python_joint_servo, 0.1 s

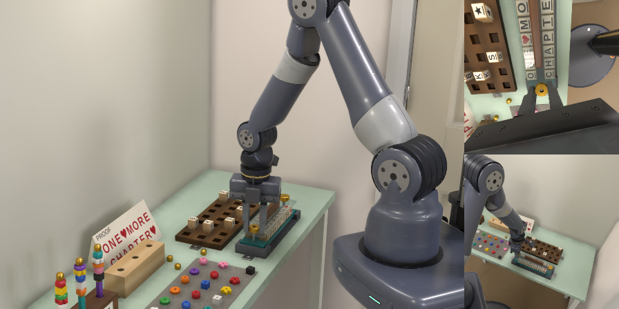R joints 65 43 107 0 30 -119, 216 -331 65, 0 0 -100, -81 58 0, 24. Torso joints 532. Base. Camera 940 1095 836, -40 -85 -35, -91 42 2
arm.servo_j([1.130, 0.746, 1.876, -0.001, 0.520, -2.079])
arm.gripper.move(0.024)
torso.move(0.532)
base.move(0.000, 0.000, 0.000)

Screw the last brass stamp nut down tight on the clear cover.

arm.servo_j([1.130, 0.748, 1.874, 0.000, 0.521, -1.557])
arm.gripper.move(0.000)
